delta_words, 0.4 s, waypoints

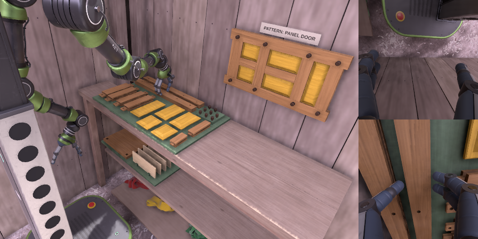R -60 678 1353, -2 100 -2, -69 -3 -72, 49, tips 0 -34 145, 12 32 146, -12 32 146. L -570 955 1049, -12 98 -13, -68 -17 -71, 126, tips 0 75 145, 12 -74 147, -12 -74 147. Base. Camera 1574, 3 54 84, 100 -5 0

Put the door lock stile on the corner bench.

R down 16 tipaway 0 open 1t500500500i500500500m500500500 L right 0 B500500500
